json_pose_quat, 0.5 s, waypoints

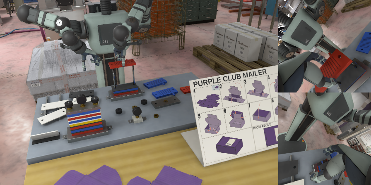R 366 -159 177, 0 1 -100, -54 84 1, 69, tips 13 -2 104, 20 80 105, 5 80 105, -8 34 55. L 420 -2 196, -1 0 -100, 100 0 -1, 52, tips 12 -6 104, 20 -70 105, 5 -70 105, -8 -36 47. Base. Camera 1526 -210 648, -84 22 -49, 28 96 -4
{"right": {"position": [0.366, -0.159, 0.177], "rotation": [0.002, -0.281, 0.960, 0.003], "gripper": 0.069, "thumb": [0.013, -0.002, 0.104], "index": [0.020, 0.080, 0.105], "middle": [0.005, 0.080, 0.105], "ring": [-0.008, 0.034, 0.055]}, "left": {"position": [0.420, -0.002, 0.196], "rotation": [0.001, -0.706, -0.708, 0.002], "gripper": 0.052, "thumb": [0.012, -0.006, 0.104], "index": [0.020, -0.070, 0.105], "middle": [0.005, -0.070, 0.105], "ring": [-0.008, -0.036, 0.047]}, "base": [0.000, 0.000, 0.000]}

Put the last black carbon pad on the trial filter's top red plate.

{"right": {"position": [0.350, -0.209, 0.089], "rotation": [0.001, -0.579, 0.815, 0.004]}, "left": {"position": [0.420, -0.001, 0.196], "rotation": [0.002, -0.706, -0.708, 0.002], "gripper": 0.037, "thumb": [0.013, -0.024, 0.103], "index": [0.019, -0.061, 0.104], "middle": [0.006, -0.062, 0.103]}}
